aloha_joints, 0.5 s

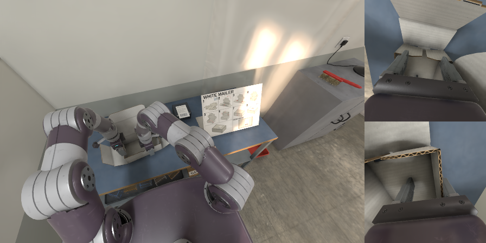R joints -31 64 13 76 1 28 -68, 448 49 15, -2 0 -100, -99 -13 2, 60. L joints 2 34 42 75 0 29 -84, 474 202 85, 1 0 -100, 99 14 1, 81. Torso joints 808. Base. Head -18 53. Camera 6 -24 835, 57 -18 -80, -31 -95 0
[0.033, 0.596, 0.732, 1.303, 0.001, 0.499, -1.460, 0.86, -0.544, 1.121, 0.225, 1.318, 0.021, 0.496, -1.180, 0.64, 0.808, 0.000, 0.000, 0.000, -0.312, 0.926]

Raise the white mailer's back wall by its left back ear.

[0.029, 0.620, 0.732, 1.293, 0.013, 0.509, -1.466, 0.87, -0.538, 1.164, 0.212, 1.278, 0.045, 0.535, -1.209, 0.65, 0.806, 0.000, 0.000, 0.000, -0.312, 0.926]
